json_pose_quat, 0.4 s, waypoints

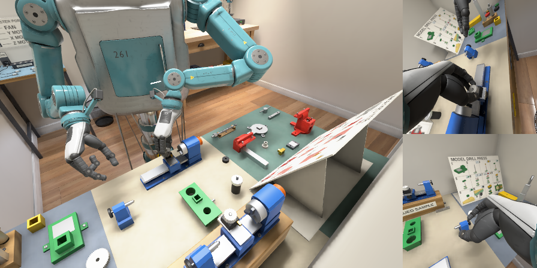R 439 -122 142, 32 56 -76, 87 -50 0, 20, tips 16 23 125, 15 72 125, 7 44 74. L 340 39 81, -1 1 -100, -87 49 1, 16, tips 15 -32 124, 24 -64 125, 6 -63 125. Base. Camera 833 23 503, -77 21 -61, 29 96 -3
{"right": {"position": [0.439, -0.122, 0.142], "rotation": [0.174, -0.813, -0.470, -0.296], "gripper": 0.020, "thumb": [0.016, 0.023, 0.125], "index": [0.015, 0.072, 0.125], "middle": [0.007, 0.044, 0.074]}, "left": {"position": [0.340, 0.039, 0.081], "rotation": [0.000, 0.504, -0.864, -0.005], "gripper": 0.016, "thumb": [0.015, -0.032, 0.124], "index": [0.024, -0.064, 0.125], "middle": [0.006, -0.063, 0.125]}, "base": [0.000, 0.000, 0.000]}

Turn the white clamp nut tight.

{"right": {"position": [0.439, -0.122, 0.143], "middle": [0.006, 0.044, 0.073]}, "left": {"position": [0.339, 0.039, 0.080], "rotation": [0.004, 0.145, -0.989, -0.003], "gripper": 0.000, "thumb": [0.016, -0.046, 0.120], "index": [0.023, -0.055, 0.123], "middle": [0.006, -0.058, 0.123]}}
